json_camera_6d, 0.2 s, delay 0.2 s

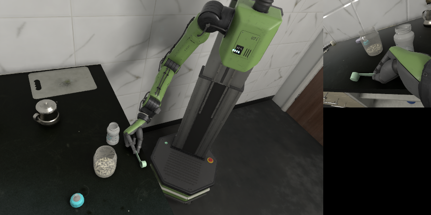R -115 187 996, 12 99 -7, -93 9 -35, 0, tips 15 38 125, 17 50 125, 6 43 69, -10 40 61. Camera 854, 19 -70 -69
{"arm": {"position": [-0.115, 0.187, 0.996], "rotation": [0.343, -0.106, -0.933, -0.932, 0.087, -0.353], "gripper": 0.000, "thumb": [0.015, 0.038, 0.125], "index": [0.017, 0.050, 0.125], "middle": [0.006, 0.043, 0.069], "ring": [-0.010, 0.040, 0.061]}}

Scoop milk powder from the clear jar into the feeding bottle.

{"arm": {"position": [-0.101, 0.174, 0.982], "rotation": [0.433, -0.039, -0.901, -0.897, 0.084, -0.434], "gripper": 0.000, "thumb": [0.016, 0.051, 0.120], "index": [0.018, 0.043, 0.122], "middle": [0.006, 0.043, 0.066], "ring": [-0.010, 0.041, 0.058]}}
